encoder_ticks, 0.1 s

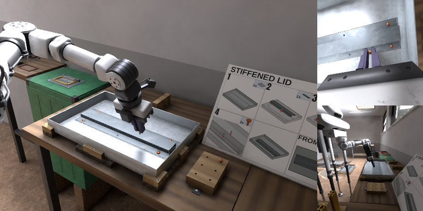R joints -59 97 93 136 108 83 -92, 650 -33 89, 34 7 -94, 22 -98 1, 10. Torso joints 641. Base. Camera 188 -538 540, 65 60 -47, 70 -72 5
1373,3149,3109,3593,3281,2987,1006,10,641,0,0,2048

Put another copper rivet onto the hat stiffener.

1257,3147,3120,3631,3294,2955,1076,0,641,0,0,2048
